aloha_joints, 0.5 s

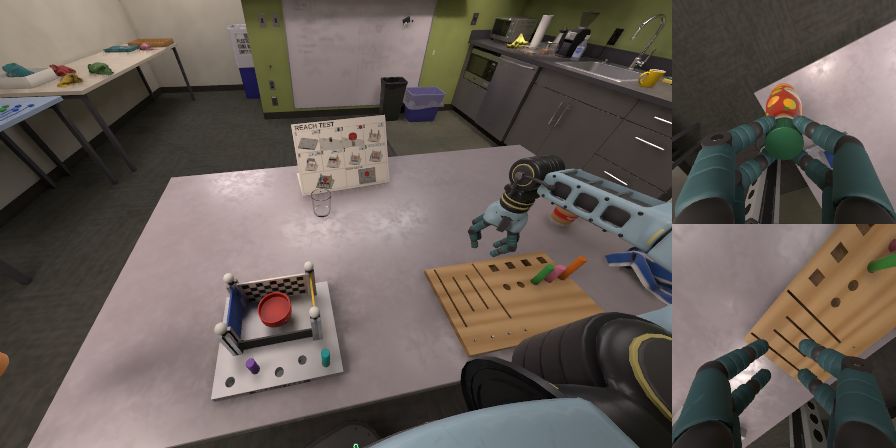R joints 99 104 -106 95 -92 83 -36, 329 -578 936, 0 1 -100, -89 -46 -1, 30, tips 19 -23 131, 19 23 131, -19 23 131, -19 -23 131. L joints 111 65 -91 71 -87 110 -36, 491 470 1146, 0 0 -100, 74 -67 0, 16, tips 19 16 130, 19 -16 130, -19 -13 130, -19 12 130. Torso joints 722. Base. Camera 127 -35 1425, 64 -31 -71, -43 -90 0
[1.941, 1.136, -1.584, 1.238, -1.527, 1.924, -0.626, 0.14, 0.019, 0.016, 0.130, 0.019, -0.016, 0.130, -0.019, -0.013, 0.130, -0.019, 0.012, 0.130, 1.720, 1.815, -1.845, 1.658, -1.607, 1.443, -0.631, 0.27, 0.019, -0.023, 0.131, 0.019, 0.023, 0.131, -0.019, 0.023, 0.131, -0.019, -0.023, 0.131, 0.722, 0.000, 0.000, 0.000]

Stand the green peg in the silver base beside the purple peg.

[1.938, 1.140, -1.585, 1.245, -1.527, 1.920, -0.622, 0.00, 0.017, -0.009, 0.117, 0.026, 0.020, 0.105, -0.011, 0.015, 0.113, -0.011, -0.017, 0.113, 1.800, 1.842, -1.945, 1.198, -1.570, 1.408, -1.080, 0.27, 0.019, -0.023, 0.131, 0.019, 0.023, 0.131, -0.019, 0.023, 0.131, -0.019, -0.022, 0.131, 0.726, 0.000, 0.000, 0.000]
